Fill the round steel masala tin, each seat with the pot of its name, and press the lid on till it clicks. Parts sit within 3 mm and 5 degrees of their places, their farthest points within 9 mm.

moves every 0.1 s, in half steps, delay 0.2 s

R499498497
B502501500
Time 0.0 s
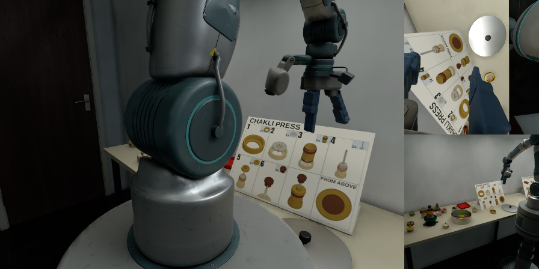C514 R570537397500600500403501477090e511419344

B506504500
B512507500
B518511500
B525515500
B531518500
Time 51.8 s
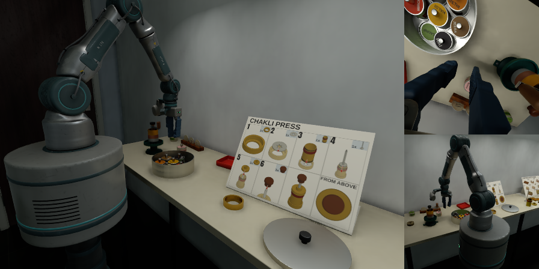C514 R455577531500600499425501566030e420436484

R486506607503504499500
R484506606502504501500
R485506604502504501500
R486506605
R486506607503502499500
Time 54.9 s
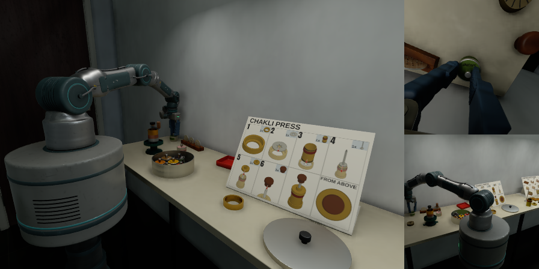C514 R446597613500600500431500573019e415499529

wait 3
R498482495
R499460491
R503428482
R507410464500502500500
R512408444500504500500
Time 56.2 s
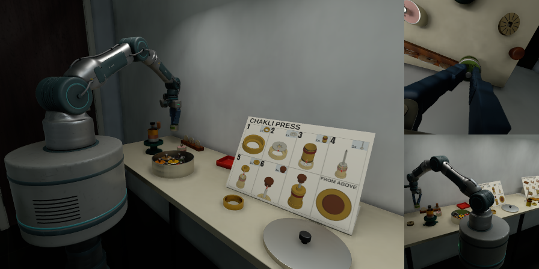C514 R450575597500600501435499576012e416468517

R527490390498508499500
R527492390497510501500
R526494392499510502500
R526494392500508500500
R527496390498508499500
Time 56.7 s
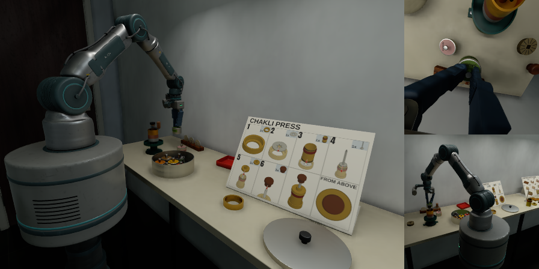C514 R458573568500600501442500581012e419450502

R526498392498508499500
R526500392498510499500
R526500392498510499500
R528502392498510499500
R528504392498508499500
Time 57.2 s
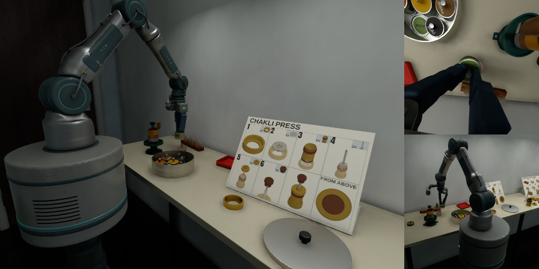C514 R466573539500600501449499586012e423440487

R528504392498508499500
R525506393498510499500
R525512400498508499500
R522518412498508499500
R515518437
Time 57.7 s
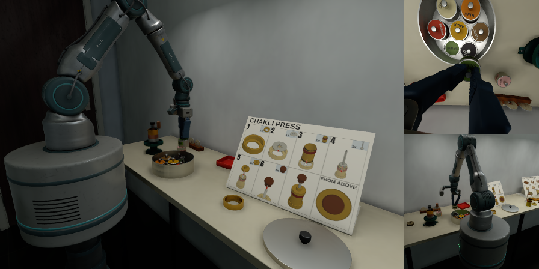C514 R473575510500600501456499590012e428435473

R509514463500502500500
R502506484
hold
hold
hold
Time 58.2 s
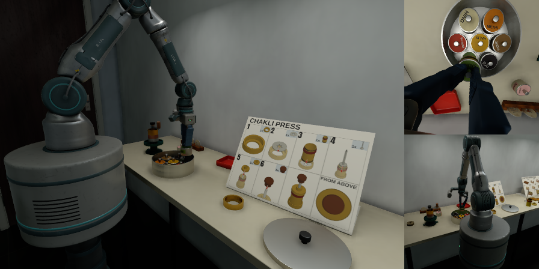C514 R477579495500600501460499592012e432435467

hold
R500518496
R500538496
R501552498
R501556498
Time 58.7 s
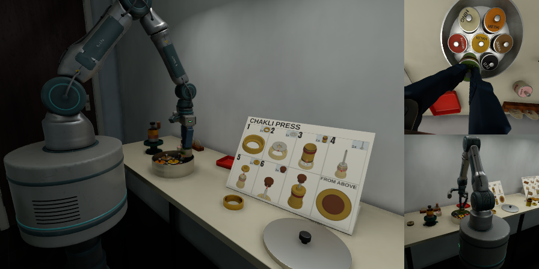C514 R477582495500600500460500592012e433436468

R499548497
R497534497
R497520497
R496510498500500500510
R498502499500500500508
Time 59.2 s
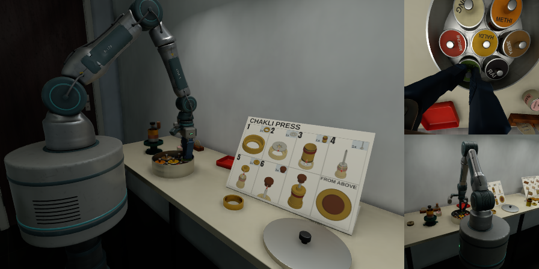C514 R478595495500600500460500592012e442444473

hold
R499498497
hold
hold
R498480499
R497462501
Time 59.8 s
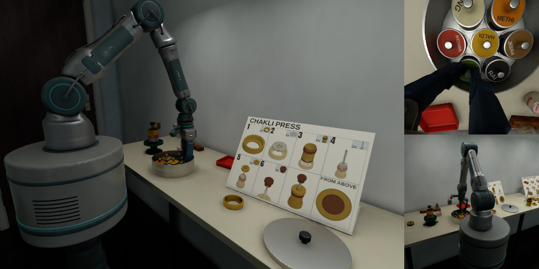C514 R478596495500600500460500592021e443446473

R500444496
R509436484500500500526
R529450456
R548474427
R559488412
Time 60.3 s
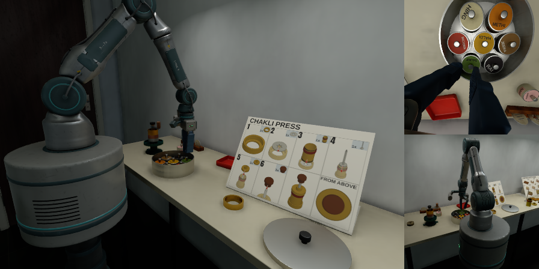C514 R479584493501600500460500591020e437439469

R563490407
R561490406
R561492406
R561492406
R562494404
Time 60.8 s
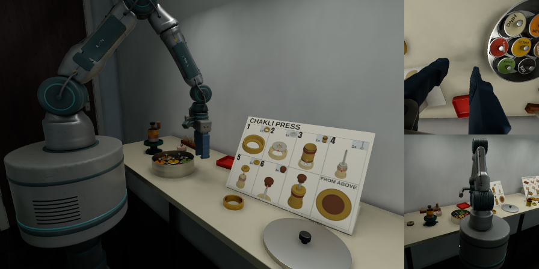C514 R495581469500600501460499592047e442438455

R562494404
R563496407
R563496407
R563498407
R561498406
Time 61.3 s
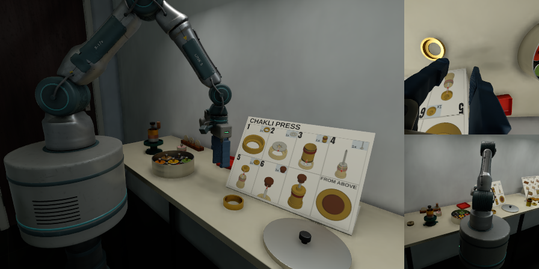C514 R513580444500600501460499592047e450443441

R560500408
R562500409
R562502409
R560502408
R560502408
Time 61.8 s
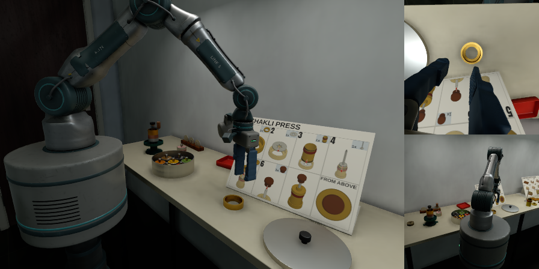C514 R530581418500600501460499592047e458452427

R562504409
R561508411
R559518412
R557530415
R554538423
